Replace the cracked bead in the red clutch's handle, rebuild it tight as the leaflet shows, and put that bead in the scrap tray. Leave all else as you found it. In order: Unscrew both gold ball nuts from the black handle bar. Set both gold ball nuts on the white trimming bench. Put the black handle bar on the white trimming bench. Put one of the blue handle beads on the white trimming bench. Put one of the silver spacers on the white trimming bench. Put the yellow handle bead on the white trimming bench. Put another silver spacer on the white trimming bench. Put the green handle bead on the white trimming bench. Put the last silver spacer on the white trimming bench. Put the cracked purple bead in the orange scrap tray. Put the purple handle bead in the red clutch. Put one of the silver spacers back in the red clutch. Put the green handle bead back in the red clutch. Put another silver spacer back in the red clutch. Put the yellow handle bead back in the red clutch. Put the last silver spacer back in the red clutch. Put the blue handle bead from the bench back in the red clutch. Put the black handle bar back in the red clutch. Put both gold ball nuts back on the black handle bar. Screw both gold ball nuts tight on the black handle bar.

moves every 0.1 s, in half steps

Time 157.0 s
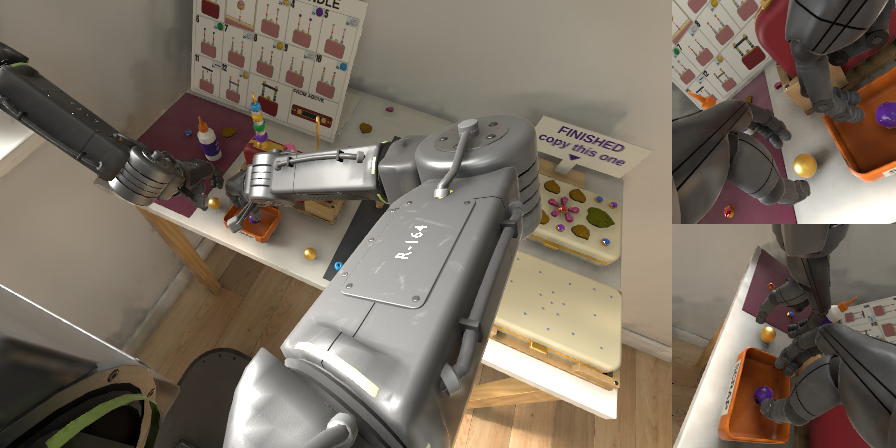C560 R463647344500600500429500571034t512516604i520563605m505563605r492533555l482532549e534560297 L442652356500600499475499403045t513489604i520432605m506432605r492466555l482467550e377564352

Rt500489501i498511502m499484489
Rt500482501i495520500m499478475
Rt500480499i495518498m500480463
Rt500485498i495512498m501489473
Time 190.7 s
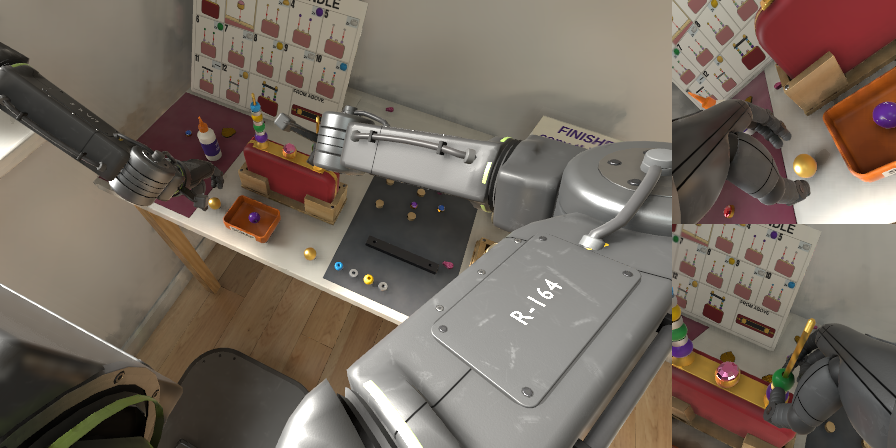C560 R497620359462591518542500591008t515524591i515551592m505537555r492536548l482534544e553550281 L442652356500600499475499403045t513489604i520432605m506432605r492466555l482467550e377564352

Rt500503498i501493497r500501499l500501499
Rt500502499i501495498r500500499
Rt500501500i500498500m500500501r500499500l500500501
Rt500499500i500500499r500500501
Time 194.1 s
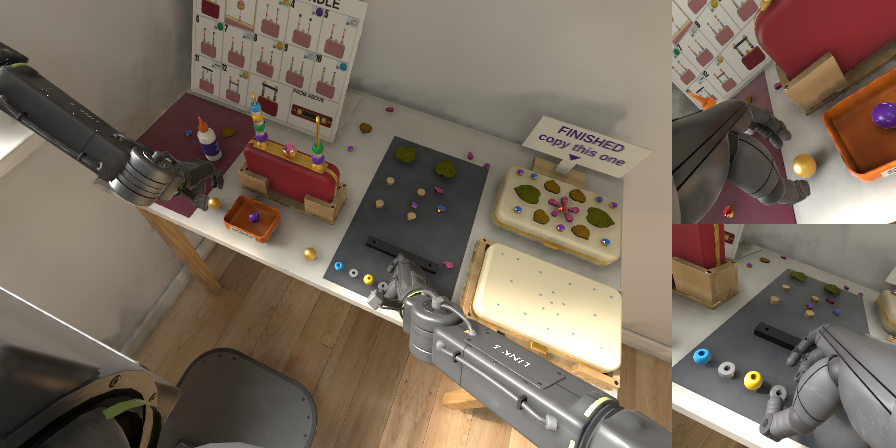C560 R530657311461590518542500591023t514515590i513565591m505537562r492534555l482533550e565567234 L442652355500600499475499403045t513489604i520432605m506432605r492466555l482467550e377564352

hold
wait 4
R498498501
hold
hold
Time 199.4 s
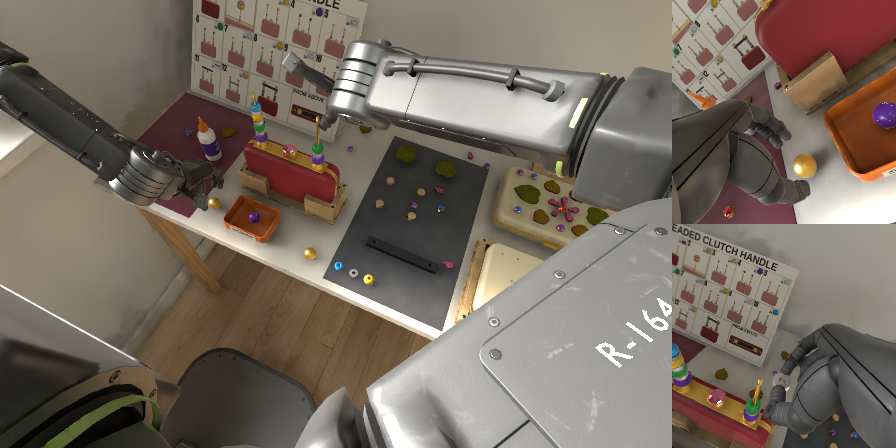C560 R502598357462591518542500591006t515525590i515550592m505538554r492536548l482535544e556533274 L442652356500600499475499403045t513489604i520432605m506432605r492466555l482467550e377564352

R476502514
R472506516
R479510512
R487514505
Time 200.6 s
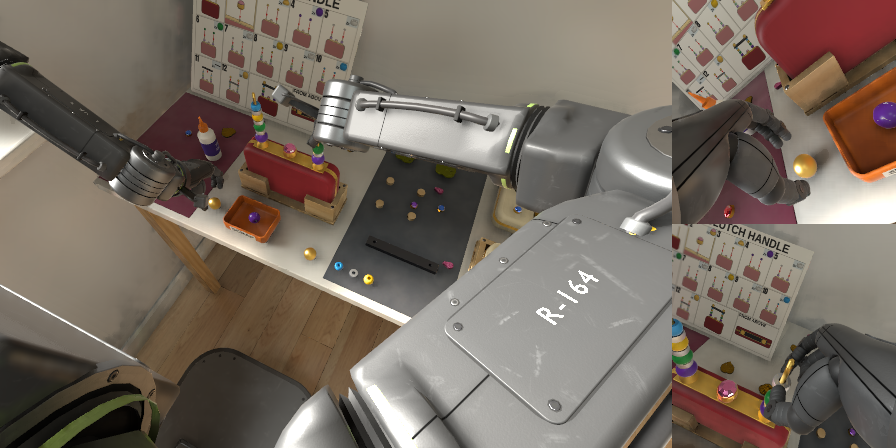C560 R498611359462591517542500591006t515525590i515550592m505538554r492536548l482535544e553542280 L442652356500600499475499403045t513489604i520432605m506432605r492466555l482467550e377564352

R500540496
hold
hold
R499502498
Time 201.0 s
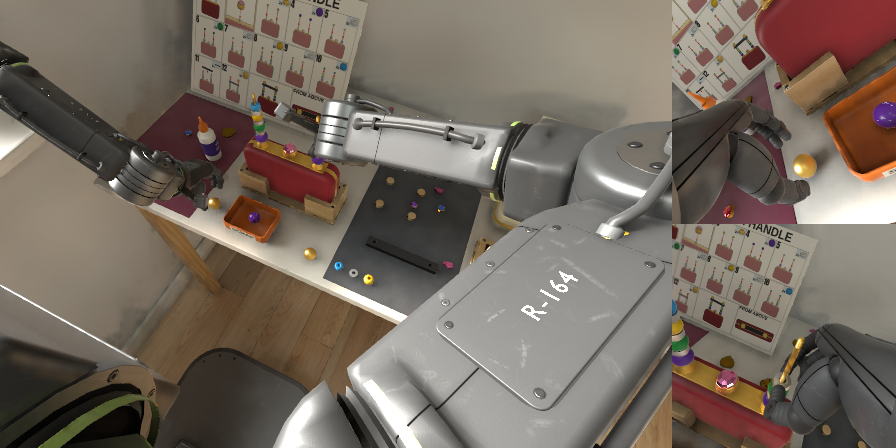C560 R498616359462591518542500591006t515525590i515550592m505538554r492536548l482535544e553546281 L442652356500600499475499403045t513489604i520432605m506432605r492466555l482467550e377564352

Rt500502499i500495498m500500501
Rt500503499m500499500
Rt500504498i501494497m500500499l500500499
Rt500502499i501497499m500500499
Rt500499500i501500500m500501500l500500501
Ri500501500m500500501l500500501
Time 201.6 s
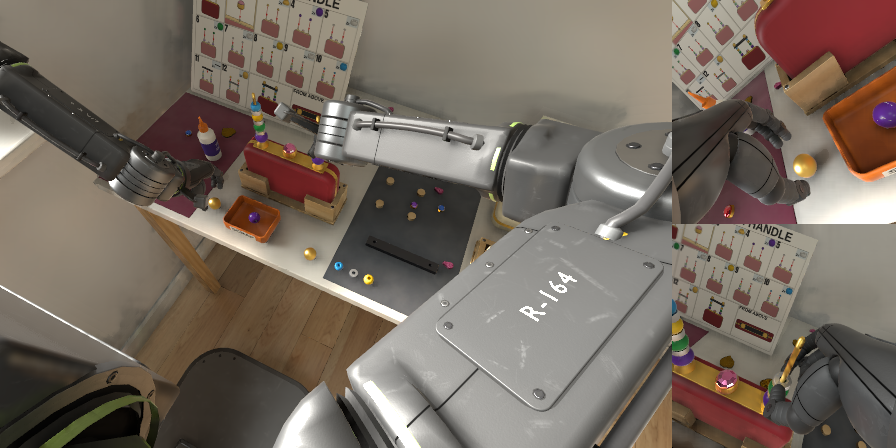C560 R498617359462591518542500591007t516524590i516551592m505538554r492536548l481535544e553546281 L442652356500600499475499403045t513489604i520432605m506432605r492466555l482467550e377564352

Rt499498500i499502500
Rt499497500i499502500
Rt499497500i499503500
Rt499492501i499510500m500499503r500500501l500500501
Rt499491501i499512500m500500505r500500503l501498504
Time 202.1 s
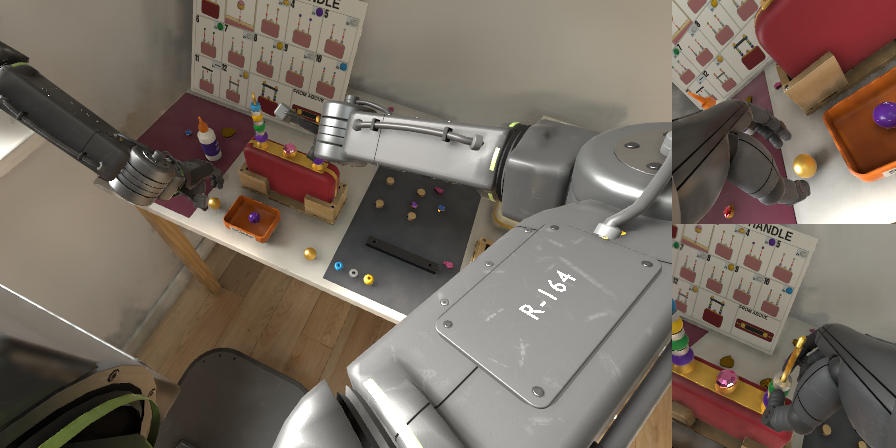C560 R498617359462591518542500591014t515520590i514556592m505537555r492536548l481535544e553546281 L442652356500600499475499403045t513489604i520432605m506432605r492466555l482467550e377564352

Rt499494500m500500505r500498505
Rm500500505r500499503l500500502
Rl500500501
Rr500500502l500500501
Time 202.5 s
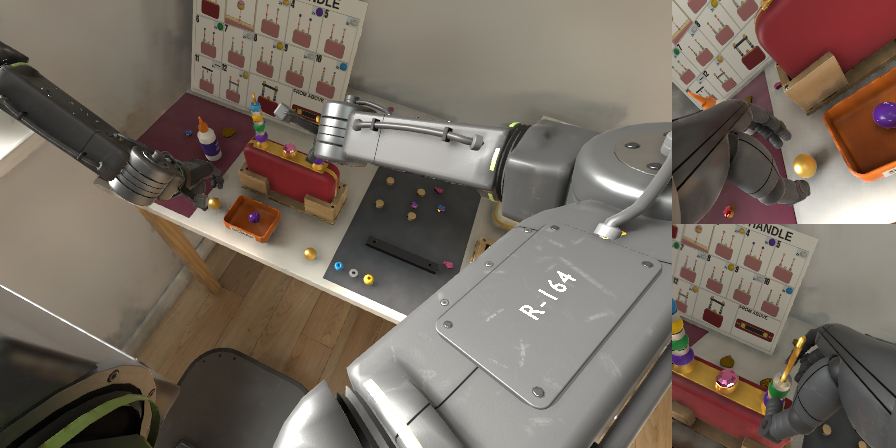C560 R498617359462591518542500591024t514514590i514565592m505537562r492535553l482533548e553546281 L442652356500600499475499403045t513489604i520432605m506432605r492466555l482467550e377564352

Rl501499502
Rl501500501
Rr500500501l501500501
Rr500500501l500500501
R512494493
R531490483r500499501
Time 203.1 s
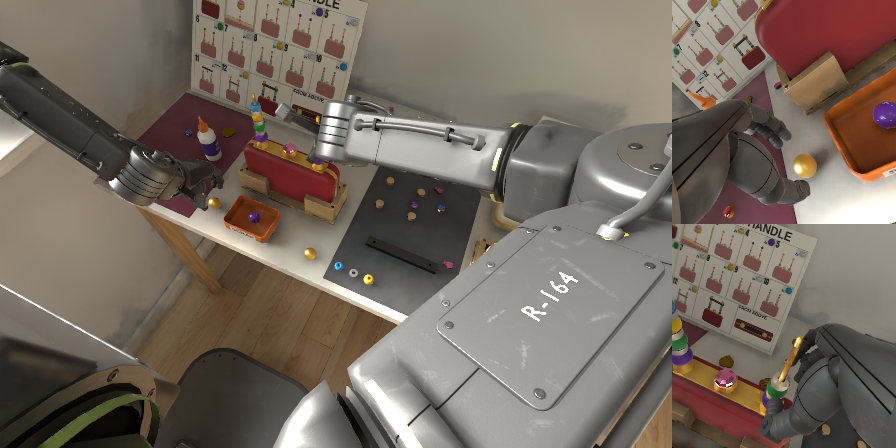C560 R499616359462591518542500591024t514514590i514565592m505537562r492534555l482533550e553546281 L442652356500600499475499403045t513489604i520432605m506432605r492466555l482467550e377564352

R550500463
R555526438
R551554419e540532428
R547574408e534542426
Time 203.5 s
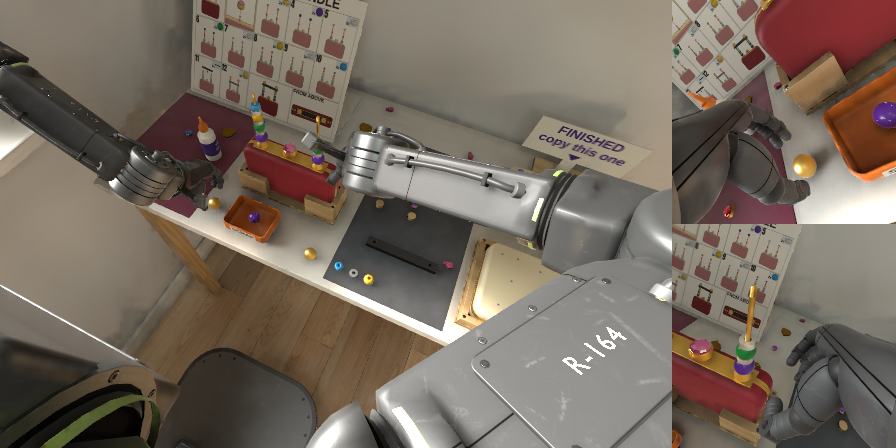C560 R508621349462591518542500591024t514514590i514565592m505537562r492534555l482533550e559548270 L442652356500600499475499403045t513489604i520432605m506432605r492466555l482467550e377564352

R542582403
R541586402
R541588402
R541588402
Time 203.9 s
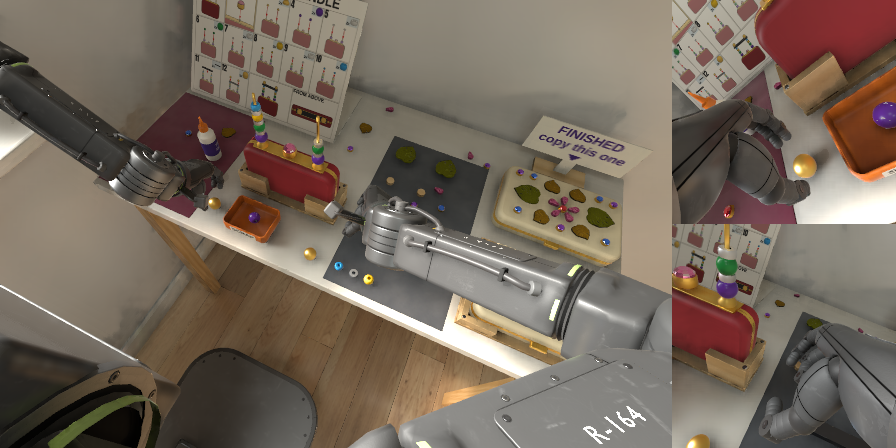C560 R515636332462591518542500591024t514514590i514565592m505537562r492534555l482533550e564557256 L442652356500600499475499403045t513489604i520432605m506432605r492466555l482467550e377564352

R541586402
R540584403
R533580415e498538439
R523574439e496532463
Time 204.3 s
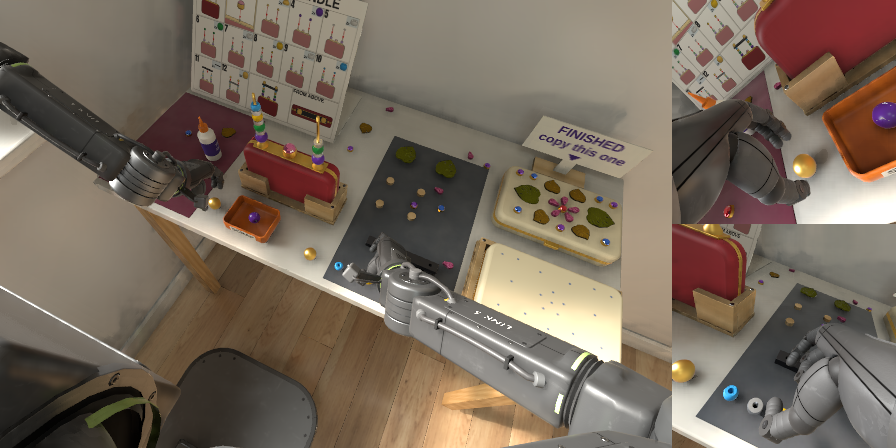C560 R522651317462591518542500591024t514514590i514565592m505537562r492534555l482533550e565565242 L442652355500600499475499403045t513489604i520432605m506432605r492466555l482467550e377564352

R515556464
R506532483
hold
hold
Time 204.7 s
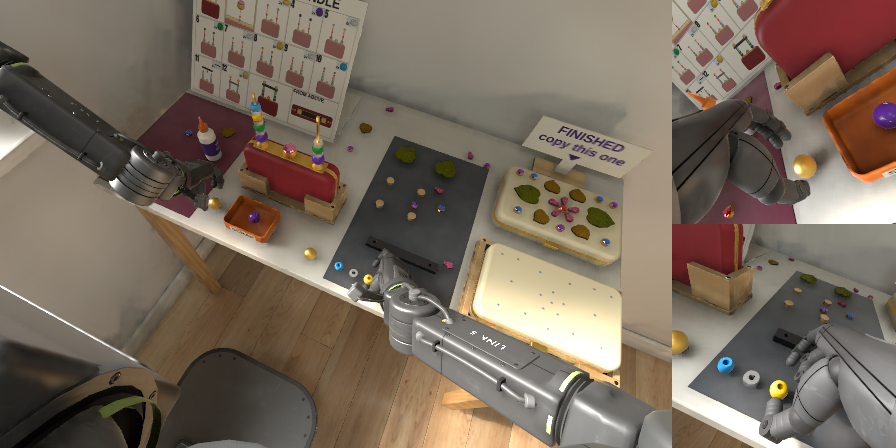C560 R523657313461591518542500591024t514514590i514565592m505537562r492534555l482533550e564568239 L442652356500600499475499403045t513489604i520432605m506432605r492466555l482467550e377564352

R497500499
hold
R497502499t500502500i500497500
R500512500t501508500i501491500
R503524501t501511500i501488500
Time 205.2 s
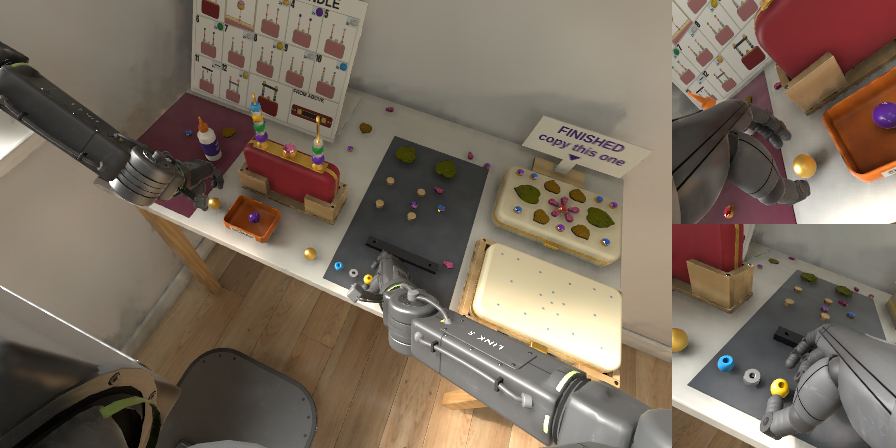C560 R523658314461591518542500591017t514518590i514559592m505537562r492534555l482533550e564569240 L442652356500600499475499403045t513489604i520432605m506432605r492466555l482467550e377564352

R503530501i501490500
R502530499t500506500
R499520498i500499499
Rt499496499i500497498
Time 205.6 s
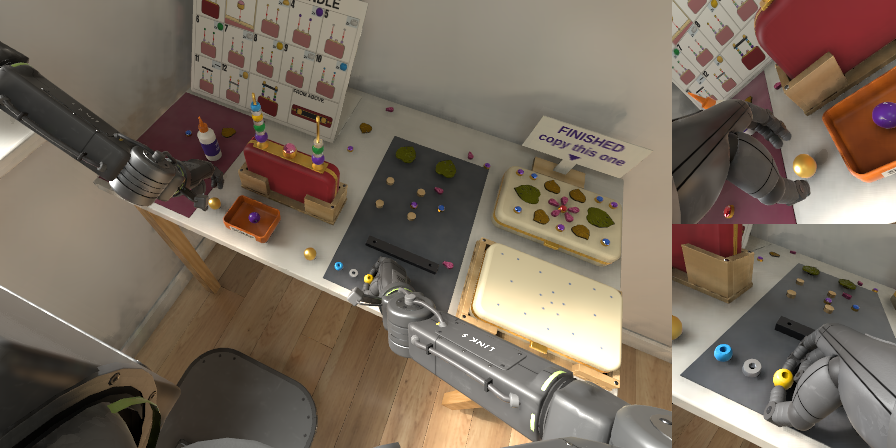C560 R523662314461591518542500591007t515525590i515553592m505537562r492534555l482533550e563572240 L442652356500600499475499403045t513489604i520432605m506432605r492466555l482467550e377564352

Rt499499498i501493497m500500498r500500498l500500498
Rt500502498i502491496m500500497l501500498
Rt500502499i501495498r500500497
Rt500503499m500500497l501501498
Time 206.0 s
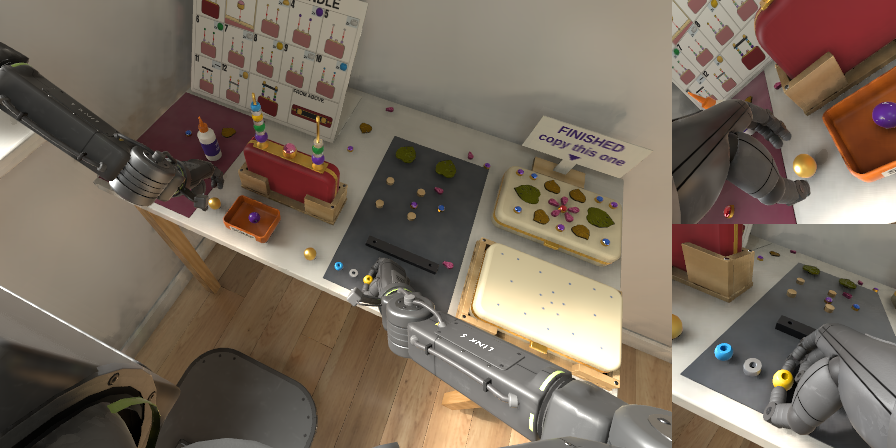C560 R523663314461591518542500591007t515524589i516550590m505537559r492533553l483533548e563572241 L442652356500600499475499403045t513489604i520432605m506432605r492466555l482467550e377564352

Rt500503499i501495498r500500498
R500498500t500506498i501491497m500500497r500500498l500500498
R498480501r500500498l500500498
R496458505
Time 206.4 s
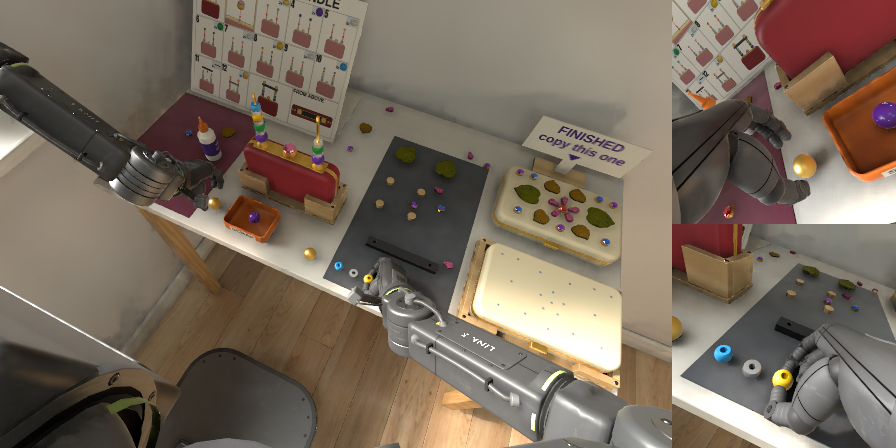C560 R523661314462591518542500591006t515525590i515550592m506537556r492533551l482533546e563572240 L442652356500600499475499403045t513489604i520432605m506432605r492466555l482467550e377564352

R490432519m500500498r500500498l500500498
R484416537e514448524
R476406552
R470402562t500504498m500501498r500501499l500501499
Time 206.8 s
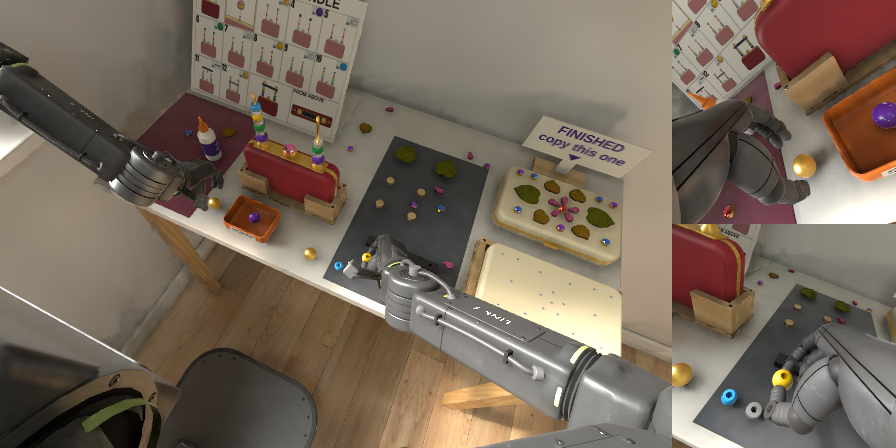C560 R521647321462591518542500591006t515525590i515551592m506537554r492533549l482533544e565564243 L442652355500600499475499403045t513489604i520432605m506432605r492466555l482467550e377564352

R468400566
R466400567i502492496r500501499
R468400566t500503498l500501499e494442560
R468400566r499501499e491438562
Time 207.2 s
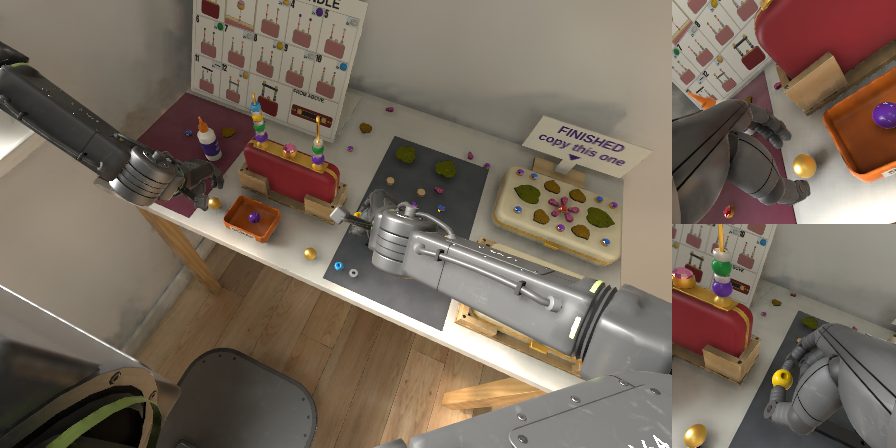C560 R515630332462591518542500591007t515525590i516551592m506538553r492535548l482535543e565555252 L442652356500600499475499403045t513489604i520432605m506432605r492466555l482467550e377564352

R469400568e488434561
R469400568e485436559 Le503500501
R469400568r500501499e479438557
R470400565e475434555
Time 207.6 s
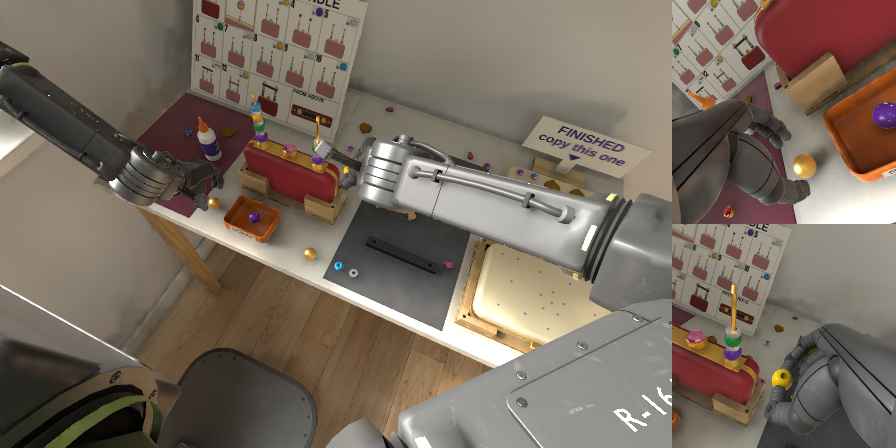C560 R511615343462591518542500591007t515525590i516551592m506538553r491535547l482535543e563544262 L442652356500600499475499403045t513489604i520432605m506432605r492466555l482467550e377564352

R469400563e472434552
R469406560e470436549
R465430552
R462454539
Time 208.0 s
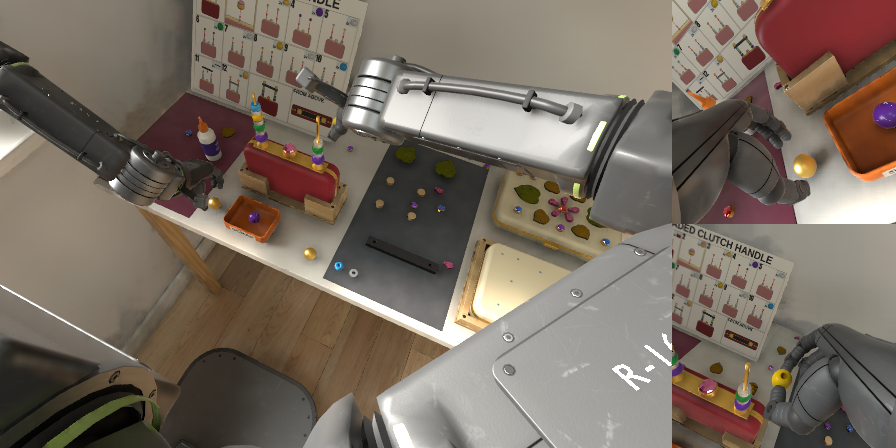C560 R505599354462591517542500591007t515525590i516551592m506538553r492536547l482535543e558533270 L442652356500600499475499403045t513489604i520432605m506432605r492466555l482467550e377564352

R469478522
R483490510502500499500
hold
hold
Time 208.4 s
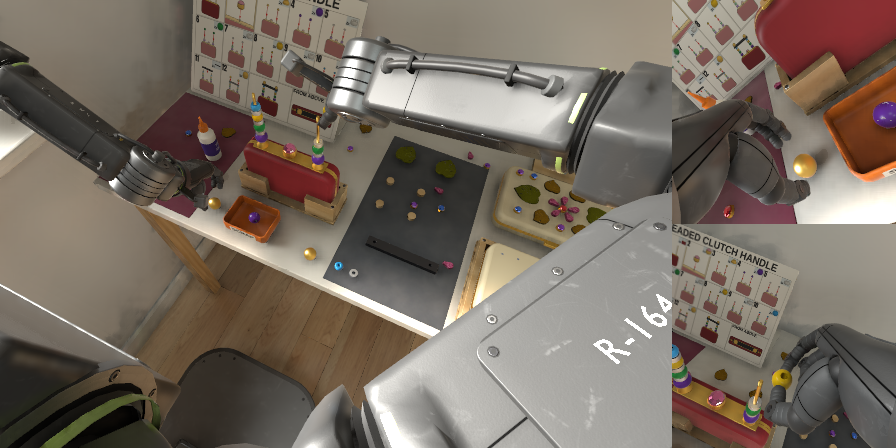C560 R502597357462591518542500591007t515525590i516551592m506538553r492536547l482535543e556532274 L442652356500600499475499403045t513489604i520432605m506432605r492466555l482467550e377564352

hold
R486502503495500503500
R474504510490500503500
R472508511490500503500
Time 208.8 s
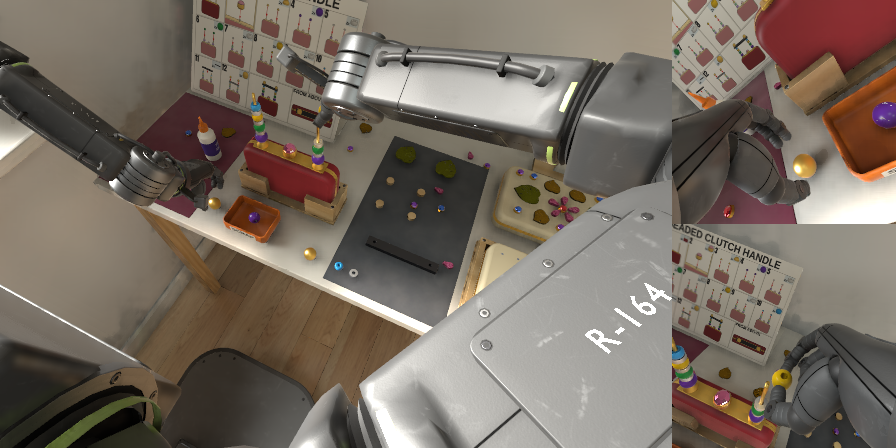C560 R500598358461591516542502591007t515525590i516551592m506538553r492536547l482535543e555532276 L442652356500600499475499403045t513489604i520432605m506432605r492466555l482467550e377564352

R479512507
R490516503
R497520499
R501528497e498516508
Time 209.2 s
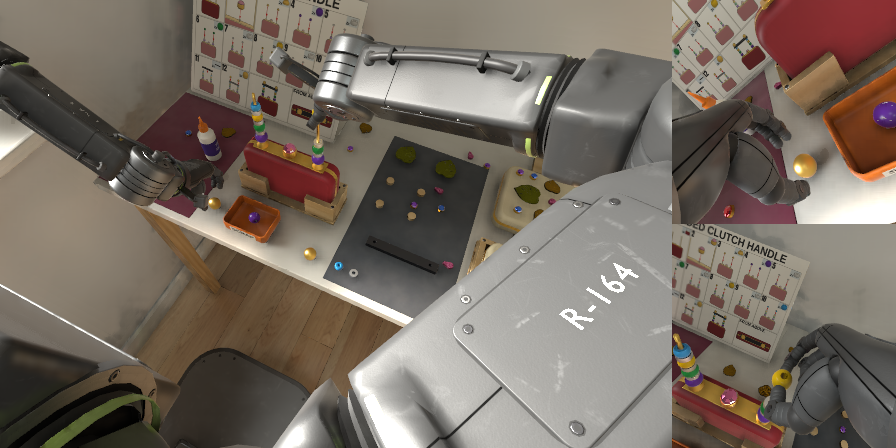C560 R498601359460591513542505591007t515525590i516551592m506538553r492536547l482535543e553533279 L442652356500600499475499403045t513489604i520432605m506432605r492466555l482467550e377564352

R501538497e495522512
R499552498e494532515
R498562497e496540514
R498558497
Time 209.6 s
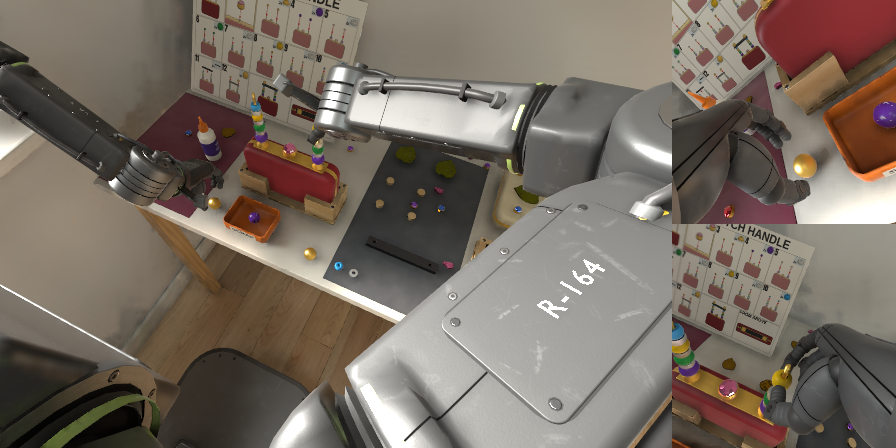C560 R498610359460591513542505591007t515525590i516551592m506538553r492536547l482535543e553538281 L442652356500600499475499403045t513489604i520432605m506432605r492466555l482467550e377564352

R500544496t500502499
R501524497
R501510497
hold
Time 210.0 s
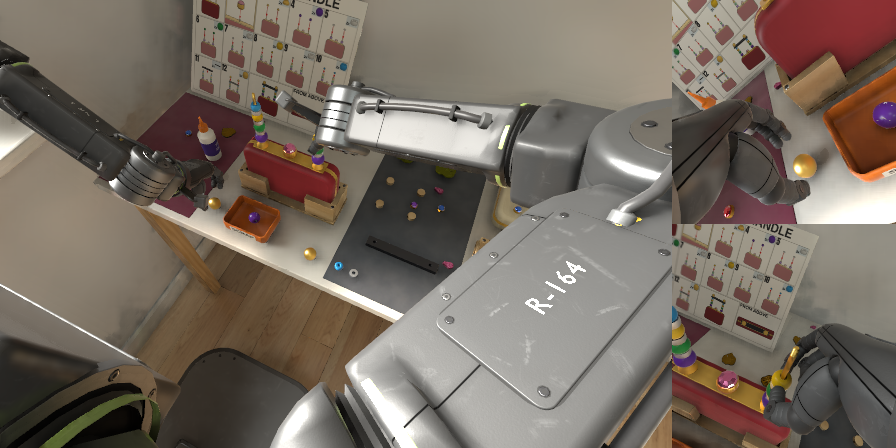C560 R498614359460591513542505591007t515524591i516550592m506538553r492536547l482535543e553542281 L442652356500600499475499403045t513489604i520432605m506432605r492466555l482467550e377564352

hold
Rt500502499i500495498
Rt500501499i500498499
Rt500499500i500501500
hold
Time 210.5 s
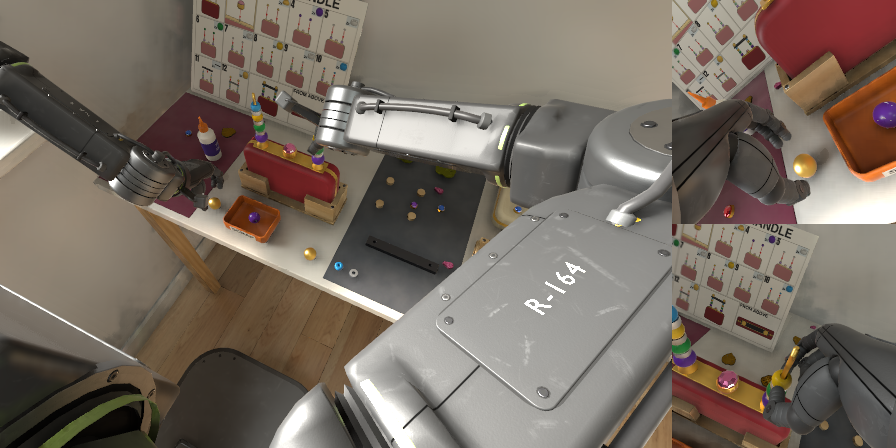C560 R498614359460591513542505591008t515524591i516551592m506538553r492536547l482535543e553542281 L442652356500600499475499403045t513489604i520432605m506432605r492466555l482467550e377564352

Rt499498500i500502500
Rt499497500i500502500
Rt499494500i499507500m500500502r500499501l500500501
Rt499490500i499511499m500499505
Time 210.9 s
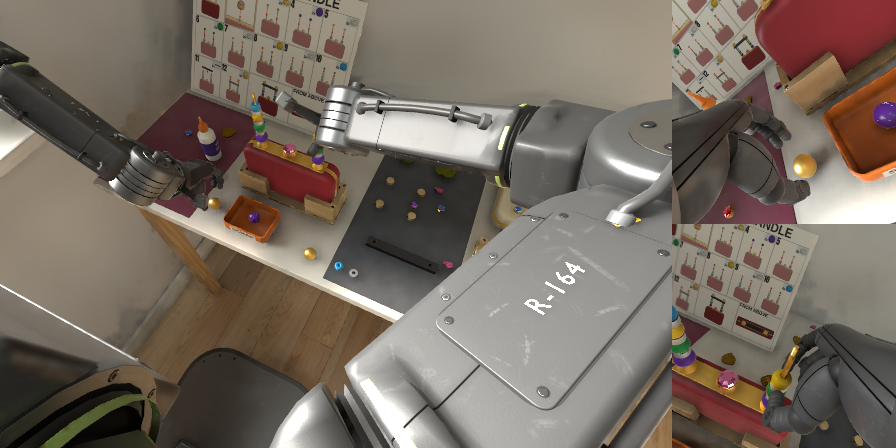C560 R498614359460591513542505591016t514518591i515557592m506538554r492535547l481535543e553542281 L442652356500600499475499403045t513489604i520432605m506432605r492466555l482467550e377564352

Rt499494500i498509500m500498506r500500504l500498504
Rt499498500m500499506r500499504l501497504
Ri499502500m500500505r500499506l501499504
hold
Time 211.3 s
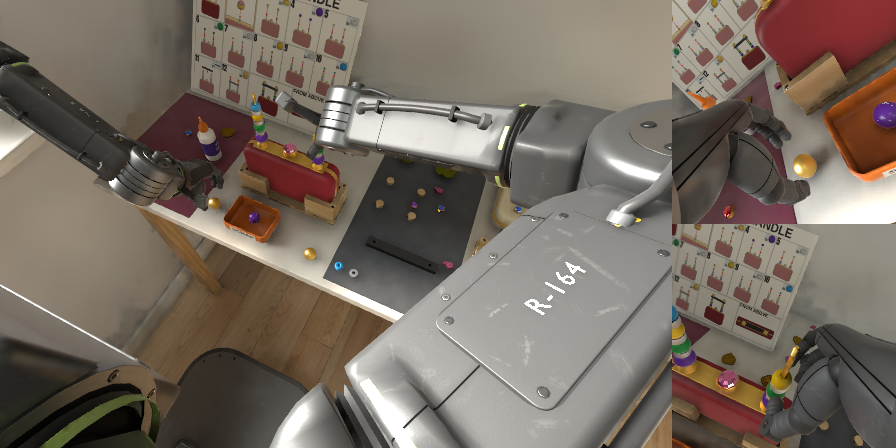C560 R498614359460591513542505591023t513514591i514564592m506536560r492534552l482533547e553542281 L442652356500600499475499403045t513489604i520432605m506432605r492466555l482467550e377564352

Rr500500503l500500502
Rr500500502
R503498496l500500501
R518494488l500500501
R539492476
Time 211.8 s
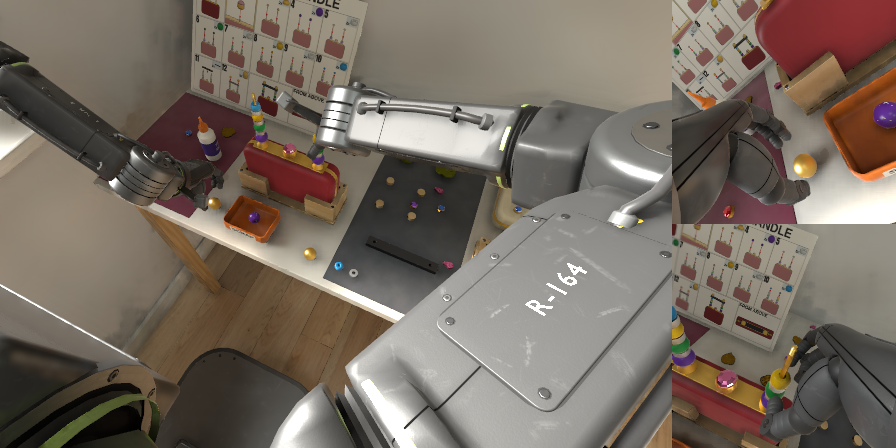C560 R499614358460591513542505591023t513515591i514564592m506536562r492534555l482533549e553542281 L442652356500600499475499403045t513489604i520432605m506432605r492466555l482467550e377564352

R547514453
R546542434502500499500
R537572418e536550437
R531586412503500501500e530562435
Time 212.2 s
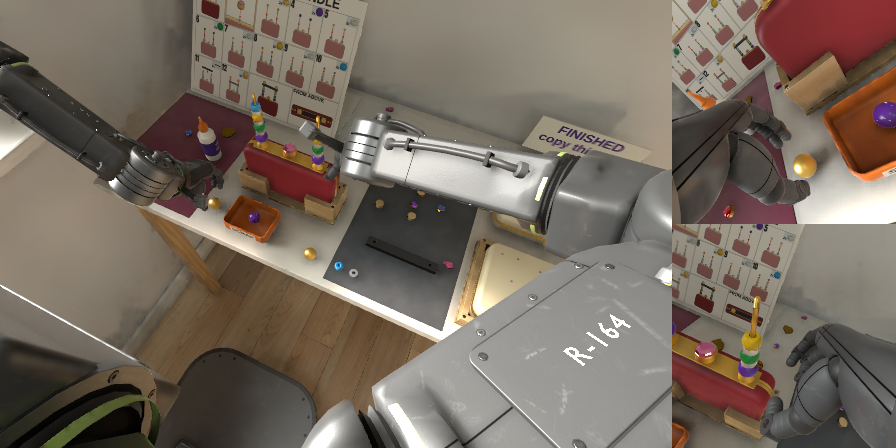C560 R506620349461591514542504591023t513515591i514564592m506536562r492534555l482533550e559546271 L442652356500600499475499403045t513489604i520432605m506432605r492466555l482467550e377564352

R527592409503500501500e527566430
R525594409504500500500e522568428
R527594408503500498500
R527594408503500498500
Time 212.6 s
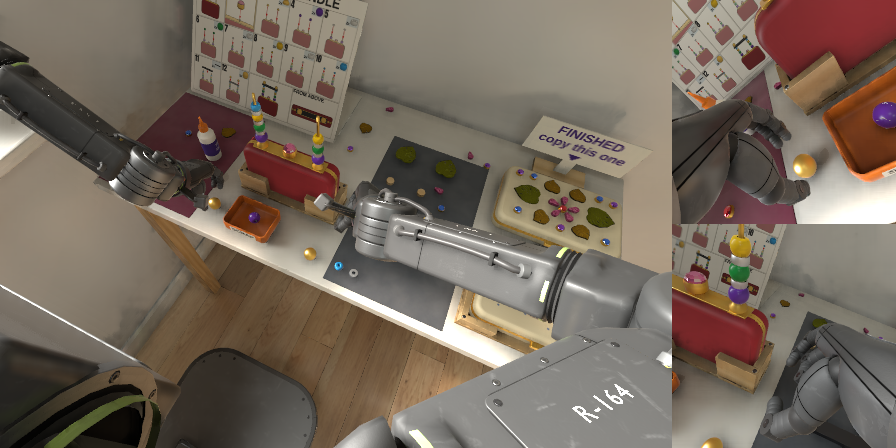C560 R511636334461591516542502591023t513515591i514564592m506536562r492534556l482533550e563557258 L442652356500600499475499403045t513489604i520432605m506432605r492466555l482467550e377564352

R525594409
R523592414502500499500
R518582433502500499500e495548455
R512570455e494536476
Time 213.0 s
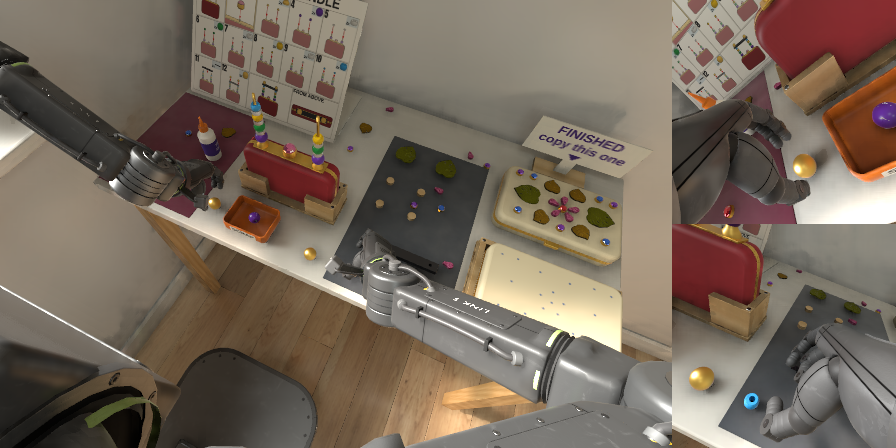C560 R515652319461591517542501591023t513515591i514564592m506536562r492534556l482533550e564567246 L442652355500600499475499403045t513489604i520432605m506432605r492466555l482467550e377564352

R505544477
R501522490
hold
hold
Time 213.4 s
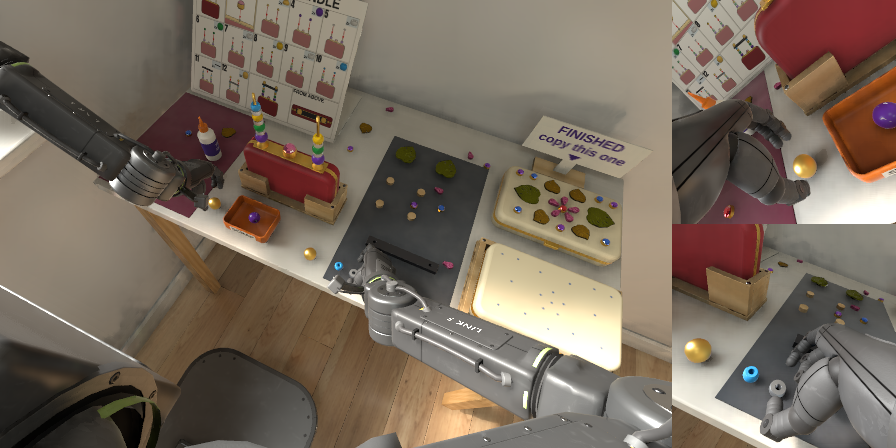C560 R516658317462591517542500591023t513515591i514564592m506536562r492534556l482533550e563570245 L442652356500600499475499403045t513489604i520432605m506432605r492466555l482467550e377564352

hold
R498510501t500502500i500497500
R497524504t501508500i501492500
R497532504t501511500i501488500
R498530501i501489500
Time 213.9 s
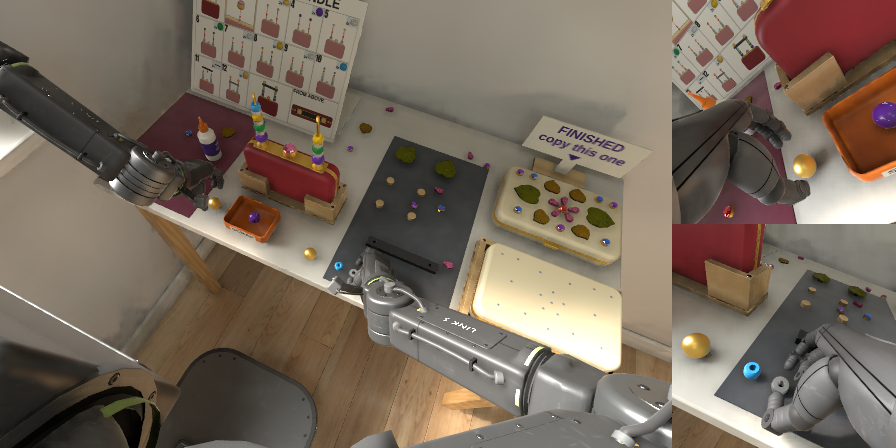C560 R516661317462591517542500591013t514521591i514557592m506536562r492534556l482533550e562573246 L442652356500600499475499403045t513489604i520432605m506432605r492466555l482467550e377564352

R499520498502500499500t501507500i501495500
Rt500501500
Rt499496499i501497498r500500499
Rt499499499i501494497m500500497r500500497l501500498
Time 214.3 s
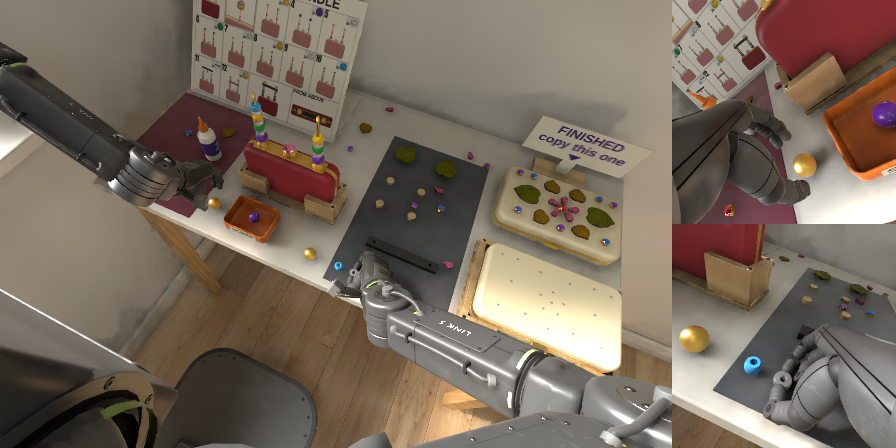C560 R516663317462591518542499591007t515525590i515552591m506536562r492534555l482533550e561574246 L442652355500600499475499403045t513489604i520432605m506432605r492466555l482467550e377564352

Rt499501498i501493496
Ri500495498
Rt499505499i501492498m500500497r500500498l501500498
R499500498t499505499r500500498
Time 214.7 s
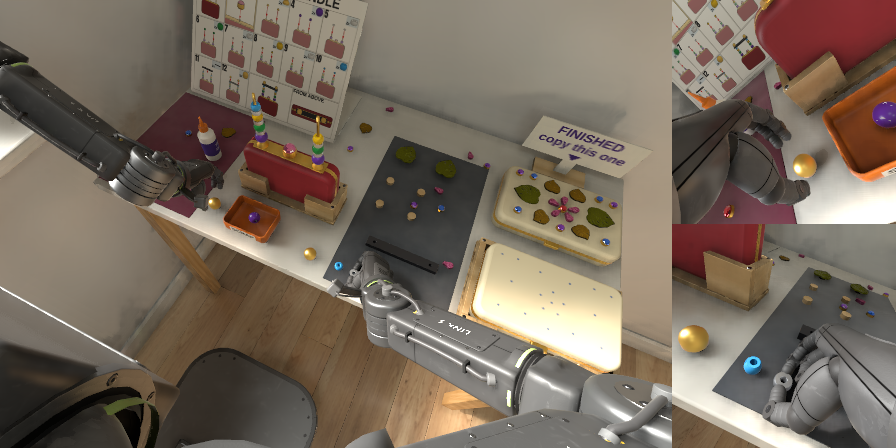C560 R516663317462591518542499591006t516524589i515550590m506537558r492534552l483533548e561574246 L442652355500600499475499403045t513489604i520432605m506432605r492466555l482467550e377564352

R497482499t499505499m500500497r500500498l500500498
R496456505m500500497r500500498l500500498
R492424523i501493497r500500498e514454513
R487404542t499502499i500495498m500500498r500500498l500501498e514442529
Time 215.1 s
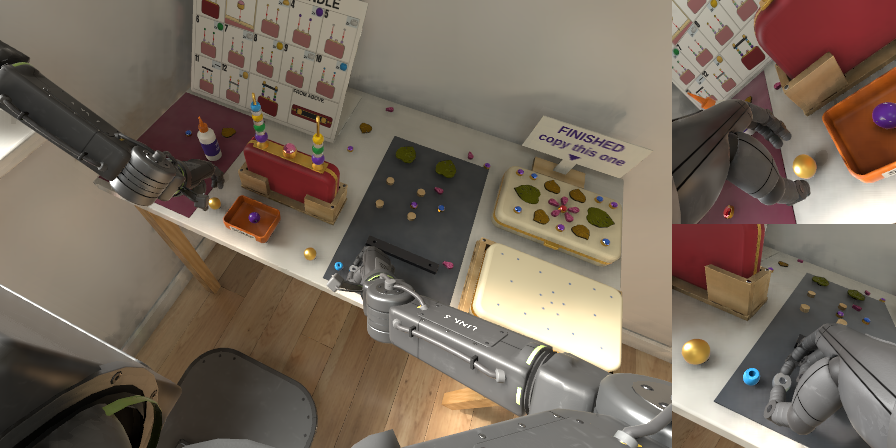C560 R516657319462591518542500591006t515525590i515550592m506537555r492534550l482533545e563571246 L442652356500600499475499403045t513489604i520432605m506432605r492466555l482467550e377564352

R482392558t500503498i501494497m500501498r500501498e510436543
R480388566e506436547
R479386569t500504497i502493496l500501499e502434549
R479386569r499501499e499430551
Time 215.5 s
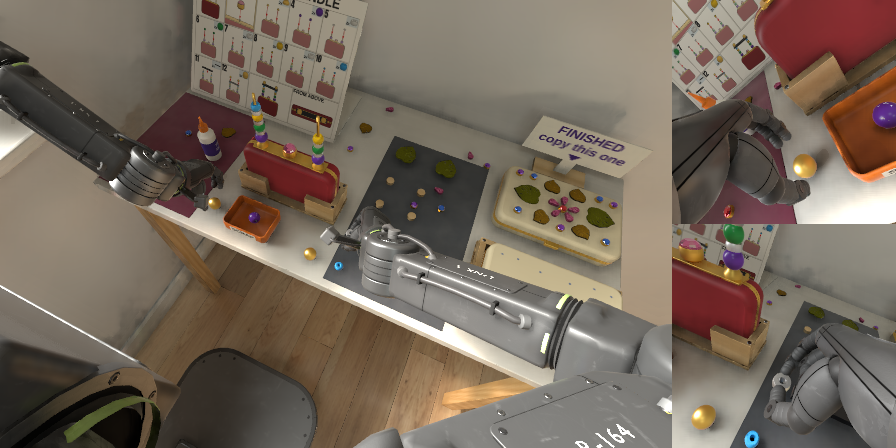C560 R513638329462591518542499591006t515525590i516550592m506538553r492535548l482534544e564560253 L442652356500600499475499403045t513489604i520432605m506432605r492466555l482467550e377564352

R478386567i501492496e493426554
R479386569
R477386570t500505498r500501499
R477386570t500503498i501493496
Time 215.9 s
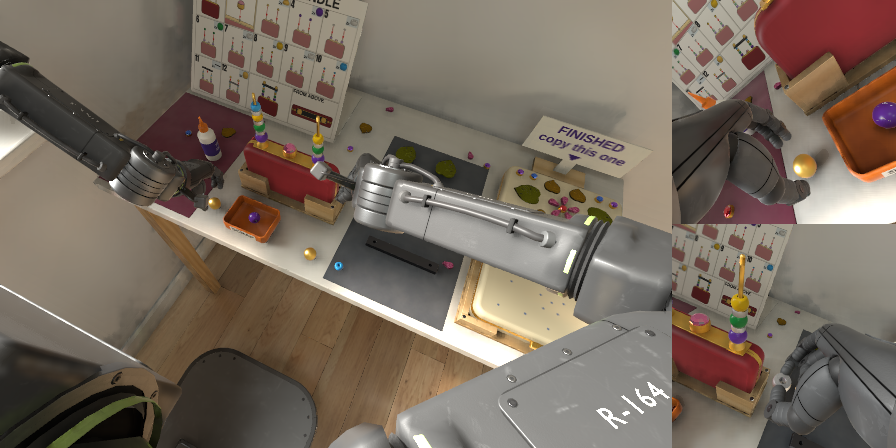C560 R509619342462591518542500591006t515525590i515550592m506538553r491535547l482535543e563547262 L442652356500600499475499403045t513489604i520432605m506432605r492466555l482467550e377564352

R479388569t499504498e476422548
R477392565t499503498e470422549
R470414558t499500499i501496498
R464442543t500499499m500500501r500500501l500500501
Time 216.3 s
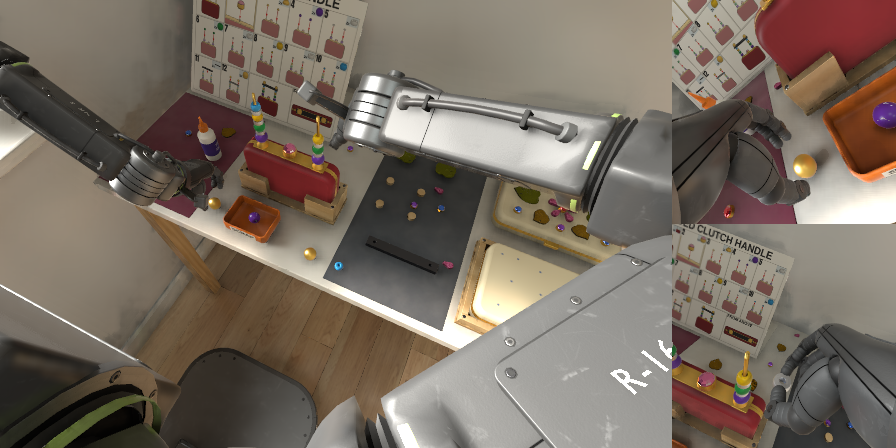C560 R506601353462591518542500591006t515525590i515550592m506538553r491536547l482535543e559534270 L442652356500600499475499403045t513489604i520432605m506432605r492466555l482467550e377564352

R471470525t500500499m500500502r500500502
Rt500501499
Rt500503499i501495498
hold
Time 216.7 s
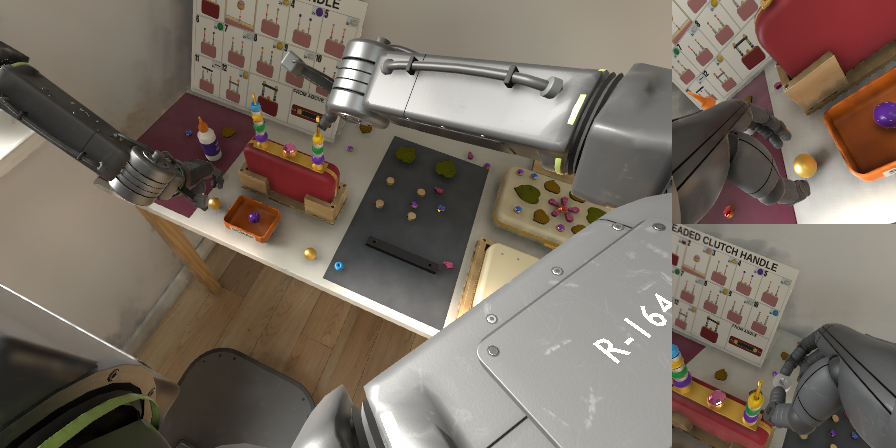C560 R502597357462591518542500591007t515524590i516549592m506538555r491536549l482535544e556532274 L442652356500600499475499403045t513489604i520432605m506432605r492466555l482467550e377564352

Rt500503499
hold
R492500502
R481502511
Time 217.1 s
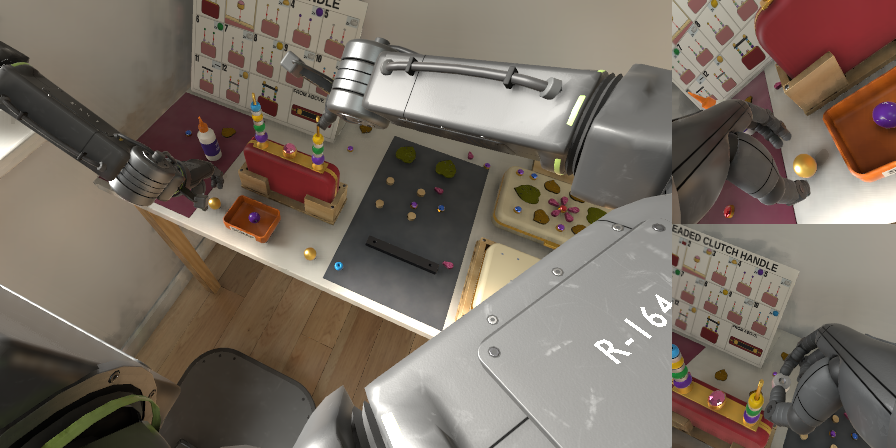C560 R501597357462591518542500591006t515524591i516550592m506538555r491536549l482535544e556532274 L442652356500600499475499403045t513489604i520432605m506432605r492466555l482467550e377564352

R474506515
R477510513
R483512507
R492514502t500502499i500495498m500499501r500499501l501499501
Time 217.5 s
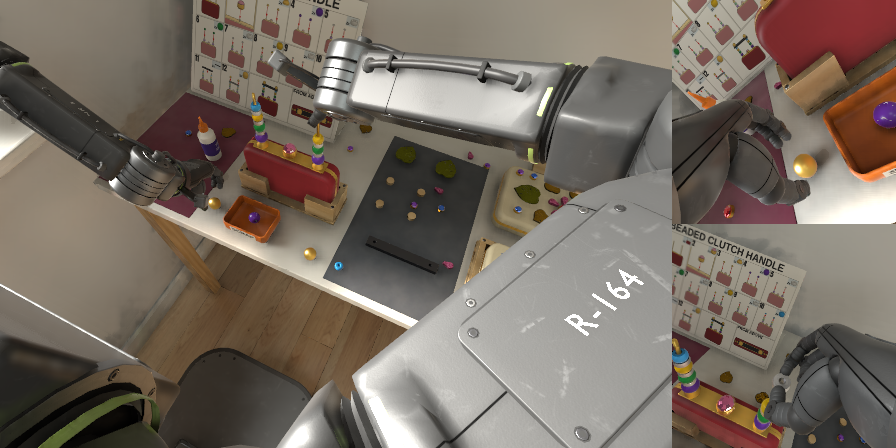C560 R498599360462591518542500591006t515524591i516550592m506538555r491536549l482535544e554534278 L442652356500600499475499403045t513489604i520432605m506432605r492466555l482467550e377564352

R497518499
R499522498
R501530497t500501499i501496498m500500501e496520509
R499542498t500500499l500500501e498522508
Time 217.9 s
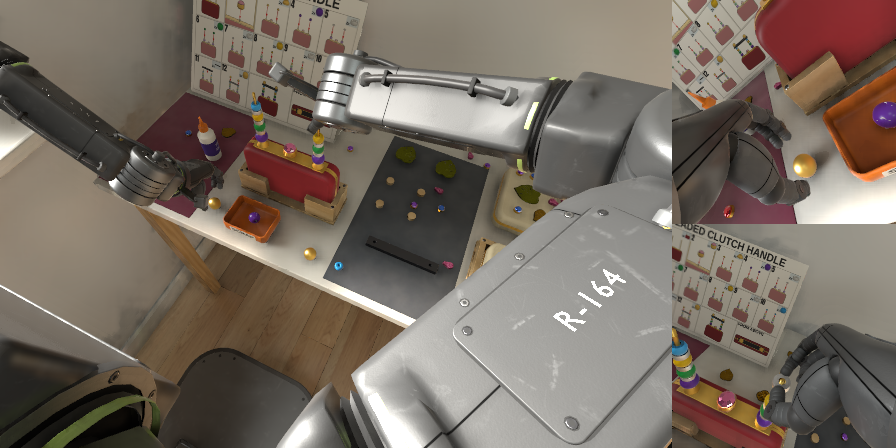C560 R498604360462591518542500591006t515524591i515549592m506537556r492535550l482534545e554536279 L442652356500600499475499403045t513489604i520432605m506432605r492466555l482467550e377564352

R498548497r500500501
R498542497t500501499m500500501
R501528497t500503499i501496498
R501514497m500500499r500500499
